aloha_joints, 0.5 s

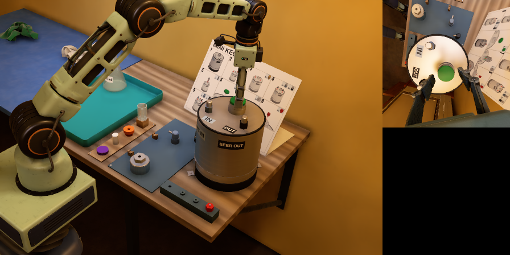R joints 22 44 5 62 -3 75 42, 616 -202 1074, 0 1 -100, 86 50 1, 70. Torso joints 400. Base. Camera -428 -765 1813, 65 46 -60, 60 -79 5
[0.378, 0.760, 0.081, 1.075, -0.051, 1.308, 0.737, 0.51, 0.400, 0.000, 0.000, 0.000]

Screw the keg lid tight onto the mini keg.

[0.391, 0.591, 0.159, 1.339, -0.087, 1.219, 0.456, 0.65, 0.400, 0.000, 0.000, 0.000]
